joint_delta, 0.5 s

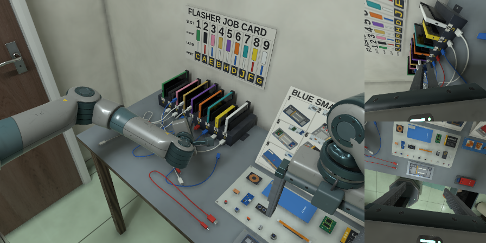R joints 91 57 -61 118 -75 116 -115, 490 -326 287, 0 0 -100, 0 -100 0, 128. L joints 76 21 -100 97 9 -105 39, 772 169 102, 81 49 -33, -9 -45 -89, 12. Torso joints 657. Base. Camera 156 -312 756, 59 50 -64, 64 -77 -1

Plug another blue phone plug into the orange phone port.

L496408395308431466409488 B500500500
